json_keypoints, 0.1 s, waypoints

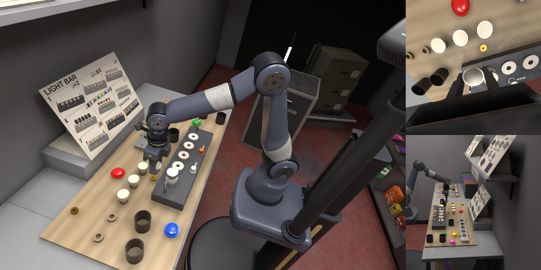R 484 151 157, 0 0 -100, 0 -100 0, 44. Base. Camera 266 674 795, 11 -77 -63, -95 -28 17
{"arm": {"points": [483.9, 151.2, 276.5, 483.9, 183.2, 156.6, 483.8, 119.6, 156.5]}, "base": [0.0, 0.0, 0.000]}

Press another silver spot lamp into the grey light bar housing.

{"arm": {"points": [460.1, 101.9, 285.0, 460.0, 126.6, 165.0, 460.0, 77.0, 165.1]}, "base": [0.0, 0.1, 0.000]}
